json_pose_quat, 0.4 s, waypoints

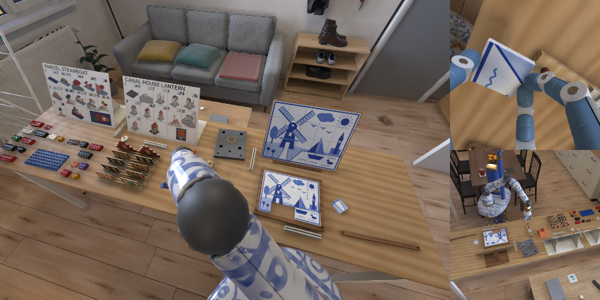R 117 510 84, 0 1 -100, 85 53 1, 33, tips 0 -58 148, 7 4 146, -6 4 146. Base. Head 45 54. Camera -8 203 790, 42 42 -81, 71 -71 0
{"arm": {"position": [0.117, 0.510, 0.084], "rotation": [0.002, -0.486, -0.874, -0.006], "gripper": 0.033, "thumb": [0.000, -0.058, 0.148], "index": [0.007, 0.004, 0.146], "middle": [-0.006, 0.004, 0.146]}, "base": [0.000, 0.000, 0.000], "head": [0.785, 0.936]}

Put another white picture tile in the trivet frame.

{"arm": {"position": [0.204, 0.383, 0.088], "rotation": [-0.001, -0.490, -0.872, 0.000], "gripper": 0.018, "thumb": [0.000, -0.053, 0.149], "index": [0.003, 0.002, 0.144], "middle": [-0.003, 0.001, 0.144]}}
